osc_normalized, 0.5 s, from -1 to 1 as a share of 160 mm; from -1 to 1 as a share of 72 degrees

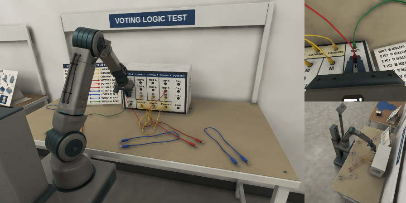R 640 1 114, 51 1 -86, -1 100 1, 10. Base. Camera -413 -493 544, 88 28 -39, 29 -96 -4

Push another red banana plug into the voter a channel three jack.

[0.040, 0.004, 0.002, 0.000, 0.000, 0.000, 1.00, -0.002, 0.000, 0.000]
